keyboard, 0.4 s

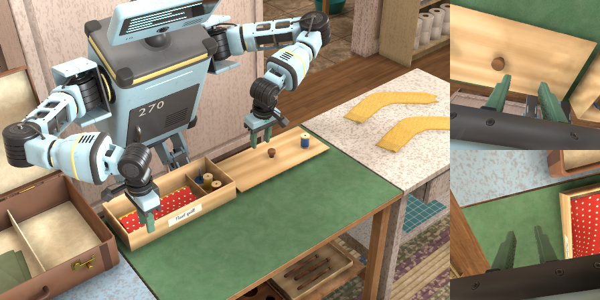R -263 1063 1114, 1 100 0, -58 1 82, 30. L 57 1135 1561, -8 99 11, -82 0 -57, 45. Base. Camera 2047, -3 60 80, 100 5 0

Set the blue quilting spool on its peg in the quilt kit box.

L> d77 f2 w44 k3 l2 z4
